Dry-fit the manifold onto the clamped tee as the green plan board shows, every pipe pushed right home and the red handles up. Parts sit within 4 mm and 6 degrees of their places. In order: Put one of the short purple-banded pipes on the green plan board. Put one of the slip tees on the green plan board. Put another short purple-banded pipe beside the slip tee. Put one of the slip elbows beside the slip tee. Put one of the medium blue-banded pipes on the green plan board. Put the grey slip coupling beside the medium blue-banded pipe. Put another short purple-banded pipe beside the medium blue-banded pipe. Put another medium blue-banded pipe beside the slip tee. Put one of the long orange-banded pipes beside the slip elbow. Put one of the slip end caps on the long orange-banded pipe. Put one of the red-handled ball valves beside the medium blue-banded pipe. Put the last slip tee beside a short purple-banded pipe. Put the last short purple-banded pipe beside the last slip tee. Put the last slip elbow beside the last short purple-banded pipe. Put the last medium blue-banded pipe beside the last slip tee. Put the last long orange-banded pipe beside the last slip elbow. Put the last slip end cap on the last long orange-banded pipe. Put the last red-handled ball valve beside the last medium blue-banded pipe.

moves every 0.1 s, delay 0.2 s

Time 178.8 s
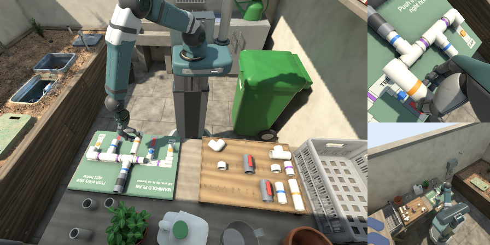C552 R435679364560580496421560506026t515527624i524569626m506568625e462546402

R439500524499498501500
R438500524499498501500
R438501524500498500500
R439504523
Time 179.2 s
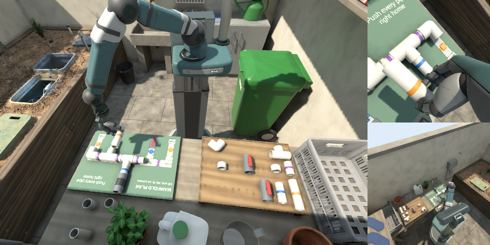C552 R409679374560580497420560504026t515527624i524569626m506568625e450552410

R440508523500499500500
R446519521500499501500
R454530516499499501500
R470538509500499501500
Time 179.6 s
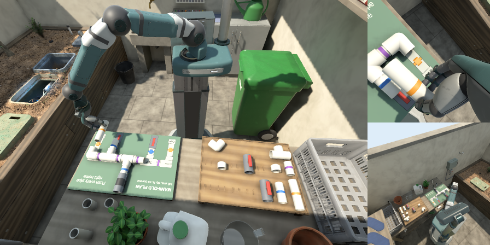C552 R383682383561579499421561502026t515527624i524568626m506568625e438565417

R485539503
R496532499
R500522498
R500511498
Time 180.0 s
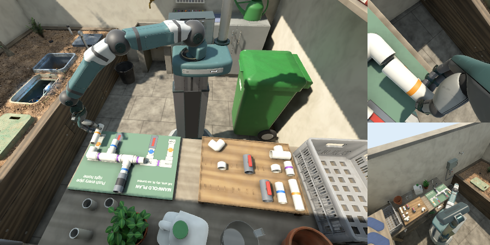C552 R372697387561579499421561501026t515527624i524569626m506568625e431587420

R500504499
hold
hold
hold
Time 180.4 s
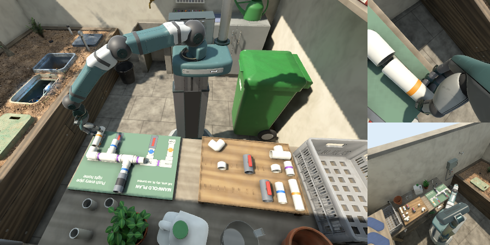C552 R372701386560580499420560501026t515527624i524568626m506568625e431593420

hold
R500503497500503500500
R500505494500505500500
R500505493
R500502494
